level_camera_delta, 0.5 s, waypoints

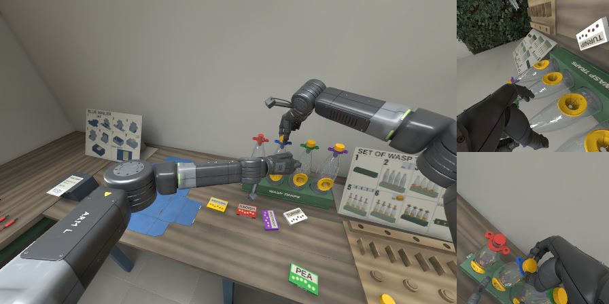R 225 339 556, 1 100 -2, 13 2 99, 23, tips 16 29 124, 24 67 125, 6 66 125, -10 42 56, -22 42 51. L 208 412 495, 24 37 90, -97 0 26, 86, tips 15 4 125, 23 -97 126, 6 -97 125, -10 -40 66, -22 -39 60. Base. Head 0 36. Camera 647, 0 59 81, 100 0 0

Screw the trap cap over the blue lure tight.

R502502495502499501485t501515496i499491498m500493498r500500500l500500500 L500500500500500500499t500499500i500499500m500500500r500500500l500500500 B500500500 E501500
